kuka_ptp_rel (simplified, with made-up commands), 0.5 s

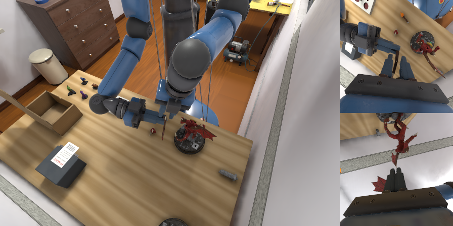R joints 43 -3 78 78 -101 -105, 417 -235 197, 48 86 -16, -87 49 3, 5. L joints -44 33 70 17 -100 26, 437 -220 259, -16 -24 -96, 35 89 -28, 23. Torso joints 830. Base. Camera 726 -276 687, -55 13 -83, 28 96 -4

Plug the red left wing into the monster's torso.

R: PTP_REL {A1 -0.05, A2 0.00, A3 0.00, A4 0.02, A5 0.04, A6 0.02}
R: GRIP(0.2)
L: PTP_REL {A1 -0.56, A2 0.16, A3 -2.68, A4 -1.12, A5 2.53, A6 -0.93}
